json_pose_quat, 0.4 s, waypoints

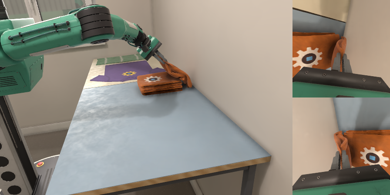R 761 -44 172, 68 2 -73, -73 5 -68, 6. L 770 85 167, 68 -9 -73, 73 -3 68, 7. Base. Camera 457 -1052 428, 17 90 -40, 97 -23 -9
{"right": {"position": [0.761, -0.044, 0.172], "rotation": [0.271, -0.645, 0.671, -0.247], "gripper": 0.006}, "left": {"position": [0.770, 0.085, 0.167], "rotation": [0.284, 0.680, 0.634, 0.235], "gripper": 0.007}, "base": [0.000, 0.000, 0.000]}

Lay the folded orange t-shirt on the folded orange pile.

{"right": {"position": [0.707, -0.040, 0.121], "rotation": [0.287, -0.639, 0.662, -0.266]}, "left": {"position": [0.715, 0.090, 0.118], "rotation": [0.300, 0.675, 0.627, 0.247], "gripper": 0.006}}
